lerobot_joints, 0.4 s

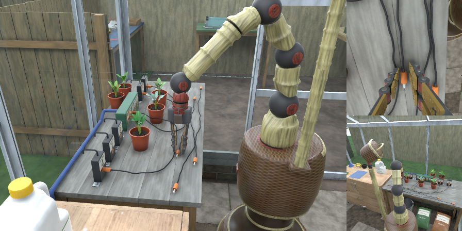R joints -25 4 22 107 5 45 -66, 472 228 25, 1 7 -100, -100 4 0, 24. Torso joints 60. Base. Camera 343 1242 691, 13 -88 -45, -99 -15 0
{"j1.pos": -25.3, "j2.pos": 4.3, "j3.pos": 22.1, "j4.pos": 106.7, "j5.pos": 5.1, "j6.pos": 44.7, "j7.pos": -66.2, "grip.pos": 18, "t1.pos": 59.8, "forward.pos": 0.0, "left.pos": 0.0, "turn_left.pos": 0.0}

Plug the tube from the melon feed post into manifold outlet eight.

{"j1.pos": -25.2, "j2.pos": 4.6, "j3.pos": 22.2, "j4.pos": 106.5, "j5.pos": 5.2, "j6.pos": 44.7, "j7.pos": -66.4, "grip.pos": 0, "t1.pos": 59.7, "forward.pos": -0.1, "left.pos": 0.0, "turn_left.pos": 0.0}
